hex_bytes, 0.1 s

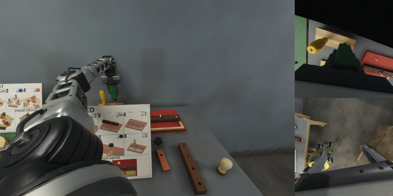R 476 41 -271, 0 100 0, 62 0 -78, 110. L -239 301 632, 0 100 -1, 99 0 15, 42. Base. Head 52 29. Camera 484, 0 48 88, 100 0 0

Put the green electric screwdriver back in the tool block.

8008008008008008000007FD800835800800800B61800800800800800
